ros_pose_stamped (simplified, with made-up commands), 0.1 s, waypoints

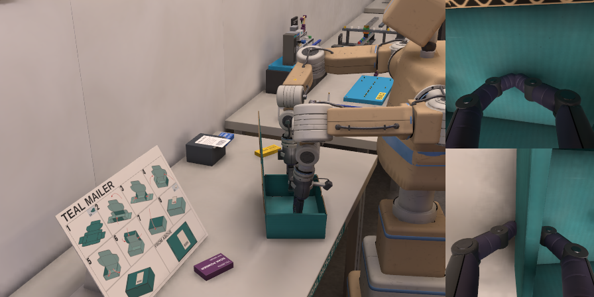R 374 -102 829, -1 10 -99, -8 99 10, 3, tips 0 -9 145, 0 11 143. L 353 39 816, 12 -17 -98, -8 98 -18, 0, tips 0 0 143, 0 -9 145. Base. Camera 353 1469 1662, 14 -91 -40, -99 -14 -3
right_pose: {position: {x: 0.3736, y: -0.1021, z: 0.8286}, orientation: {x: 0.040, y: -0.998, z: -0.052, w: 0.004}}
right_gripper: {position: 0.0030}
right_thumb: {thumb_x: 0.0000, thumb_y: -0.0089, thumb_z: 0.1450}
right_index: {index_x: 0.0000, index_y: 0.0107, index_z: 0.1434}
left_pose: {position: {x: 0.3528, y: 0.0386, z: 0.8160}, orientation: {x: -0.047, y: 0.993, z: -0.089, w: 0.055}}
left_gripper: {position: 0.0000}
left_thumb: {thumb_x: 0.0000, thumb_y: 0.0003, thumb_z: 0.1429}
left_index: {index_x: 0.0000, index_y: -0.0092, index_z: 0.1454}
base: {forward: 0.0000, left: 0.0000, turn_left: 0.000}

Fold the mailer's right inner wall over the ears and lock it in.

right_pose: {position: {x: 0.3735, y: -0.1006, z: 0.8212}, orientation: {x: 0.040, y: -0.999, z: 0.000, w: -0.002}}
right_gripper: {position: 0.0000}
right_thumb: {thumb_x: 0.0000, thumb_y: -0.0099, thumb_z: 0.1449}
right_index: {index_x: 0.0000, index_y: 0.0116, index_z: 0.1439}
left_pose: {position: {x: 0.3505, y: 0.0407, z: 0.8058}, orientation: {x: -0.050, y: 0.994, z: -0.084, w: 0.054}}
left_thumb: {thumb_x: 0.0000, thumb_y: -0.0172, thumb_z: 0.1320}
left_index: {index_x: 0.0000, index_y: 0.0252, index_z: 0.1236}
base: {forward: -0.0001, left: 0.0004, turn_left: 0.000}
